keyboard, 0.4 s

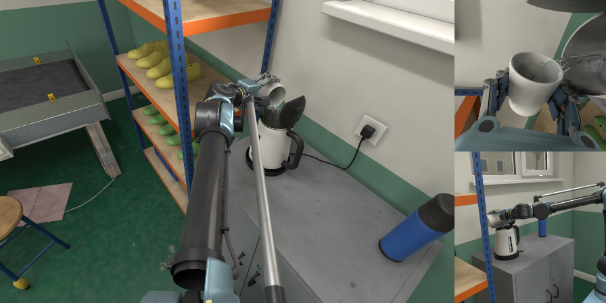R 162 423 721, 67 27 69, -20 96 -18, 76. Camera 704, 3 71 70, 100 -5 0

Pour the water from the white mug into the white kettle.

> d4 r2 s8 i9 j4 x11
